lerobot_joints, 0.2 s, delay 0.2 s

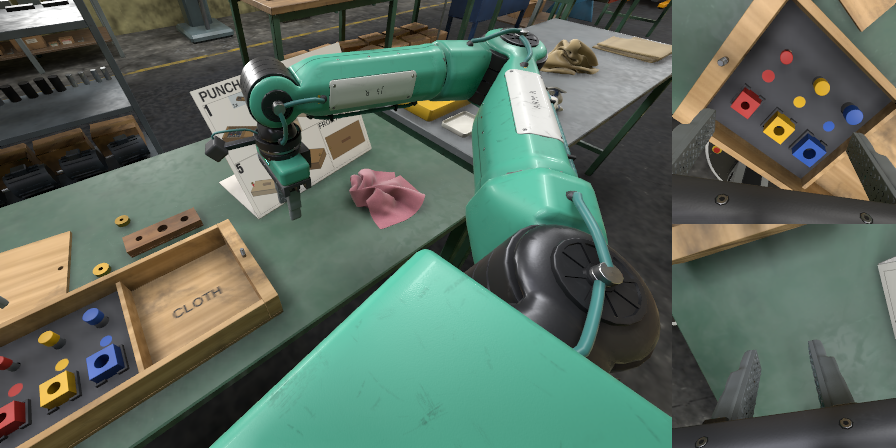R joints 101 60 -93 127 -81 92 -10, 447 -254 944, 0 1 -100, 98 -22 0, 40. L joints 92 47 -79 113 97 -101 90, 518 205 978, -1 0 -100, 40 -92 0, 110. Torso joints 538. Base. Head -44 49. Camera 111 -54 1326, 48 -45 -75, -69 -73 0
{"right_j1.pos": 101.3, "right_j2.pos": 60.3, "right_j3.pos": -93.1, "right_j4.pos": 127.4, "right_j5.pos": -81.5, "right_j6.pos": 91.6, "right_j7.pos": -10.4, "right_grip.pos": 37, "left_j1.pos": 92.2, "left_j2.pos": 47.4, "left_j3.pos": -78.6, "left_j4.pos": 113.5, "left_j5.pos": 96.9, "left_j6.pos": -101.4, "left_j7.pos": 90.4, "left_grip.pos": 100, "t1.pos": 537.9, "forward.pos": 0.0, "left.pos": 0.0, "turn_left.pos": 0.0, "pan.pos": -43.5, "tilt.pos": 48.8}

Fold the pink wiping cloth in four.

{"right_j1.pos": 101.3, "right_j2.pos": 60.2, "right_j3.pos": -93.2, "right_j4.pos": 127.4, "right_j5.pos": -81.5, "right_j6.pos": 91.6, "right_j7.pos": -10.4, "right_grip.pos": 37, "left_j1.pos": 92.2, "left_j2.pos": 47.4, "left_j3.pos": -78.6, "left_j4.pos": 113.4, "left_j5.pos": 96.8, "left_j6.pos": -101.4, "left_j7.pos": 90.3, "left_grip.pos": 100, "t1.pos": 537.9, "forward.pos": -25.2, "left.pos": -122.7, "turn_left.pos": -2.5, "pan.pos": -43.4, "tilt.pos": 48.7}
